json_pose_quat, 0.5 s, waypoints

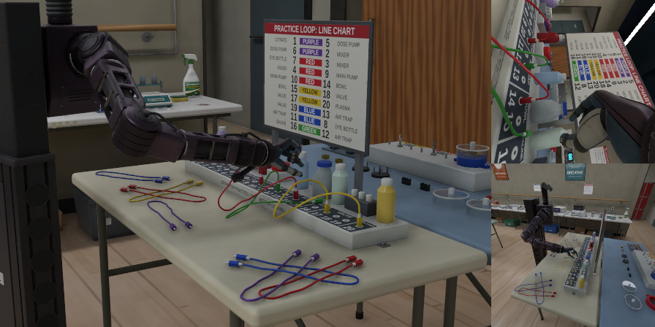R 411 -498 139, 68 -44 -59, 73 52 45, 13, tips 13 21 105, 13 57 105, 6 37 62, -8 34 55, -18 33 50. Base. Camera -824 -1566 526, 68 70 -22, 71 -70 0
{"arm": {"position": [0.411, -0.498, 0.139], "rotation": [0.451, 0.490, 0.746, 0.004], "gripper": 0.013, "thumb": [0.013, 0.021, 0.105], "index": [0.013, 0.057, 0.105], "middle": [0.006, 0.037, 0.062], "ring": [-0.008, 0.034, 0.055], "little": [-0.018, 0.033, 0.050]}, "base": [0.000, 0.000, 0.000]}

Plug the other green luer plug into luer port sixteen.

{"arm": {"position": [0.440, -0.501, 0.079], "rotation": [0.416, 0.260, 0.865, -0.109], "little": [-0.018, 0.033, 0.049]}}
